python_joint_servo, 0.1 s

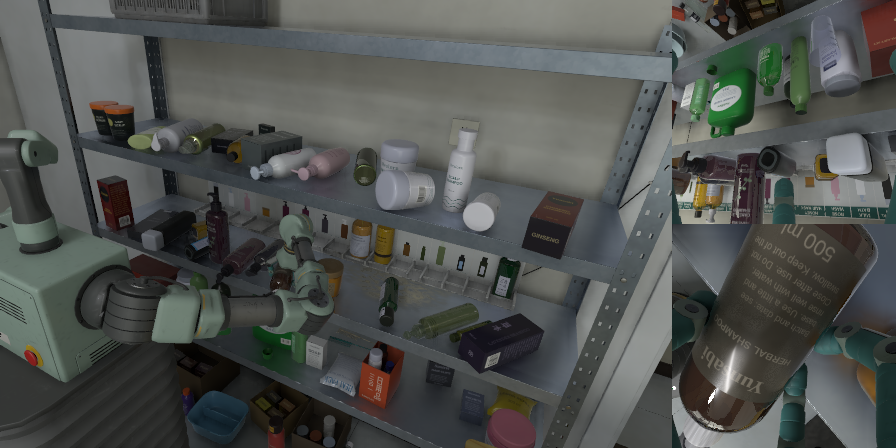R joints 66 38 -56 91 104 -104 145, 601 -188 1028, 26 27 -93, 40 -91 -15, 55, tips 0 -55 146, 15 21 142, -17 20 143. L joints -47 66 49 138 102 -83 -34, 327 394 1026, 46 -25 -85, 2 96 -27, 142, tips 0 82 147, 71 -41 147, -71 -41 147. Torso joints 454. Base. Camera -340 -785 1766, 81 38 -44, 45 -89 5
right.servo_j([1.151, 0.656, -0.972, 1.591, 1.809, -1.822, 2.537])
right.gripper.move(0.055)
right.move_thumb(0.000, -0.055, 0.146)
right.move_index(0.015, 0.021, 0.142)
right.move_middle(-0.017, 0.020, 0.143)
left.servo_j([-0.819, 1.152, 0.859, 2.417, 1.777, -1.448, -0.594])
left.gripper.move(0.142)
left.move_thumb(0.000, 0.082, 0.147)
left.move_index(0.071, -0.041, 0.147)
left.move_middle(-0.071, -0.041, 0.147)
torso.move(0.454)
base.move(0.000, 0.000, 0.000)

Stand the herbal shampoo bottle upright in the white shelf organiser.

right.servo_j([1.154, 0.657, -0.971, 1.592, 1.815, -1.823, 2.539])
right.gripper.move(0.040)
right.move_thumb(0.000, -0.016, 0.137)
right.move_index(0.001, -0.003, 0.130)
right.move_middle(-0.002, -0.003, 0.131)
left.servo_j([-0.820, 1.150, 0.860, 2.418, 1.777, -1.449, -0.595])
